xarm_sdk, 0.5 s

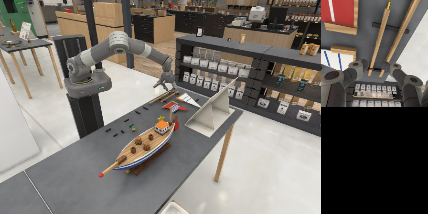R 254 612 93, -17 27 -95, -90 -43 4, 24, tips 0 -25 176, 30 125 157, 0 22 178, -30 125 157. Base. Camera 1353 -191 776, -71 46 -53, 54 84 1
arm.set_servo_cartesian([254.0, 612.2, 93.0, 177.5, 18.6, -65.2])
arm.set_gripper_position(132)
arm.move_thumb(0.0, -24.6, 175.9)
arm.move_index(30.3, 124.6, 157.1)
arm.move_middle(0.0, 22.3, 178.3)
arm.move_ring(-30.3, 124.5, 156.9)
base.move(0.0, 0.0, 0.0)

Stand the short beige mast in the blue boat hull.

arm.set_servo_cartesian([231.3, 641.1, 86.2, 175.7, 20.4, -73.3])
arm.set_gripper_position(130)
arm.move_thumb(0.0, -24.3, 175.8)
arm.move_index(30.3, 124.5, 157.2)
arm.move_middle(0.0, 22.4, 178.2)
arm.move_ring(-30.3, 124.5, 157.8)
base.move(-0.3, 0.0, 0.0)
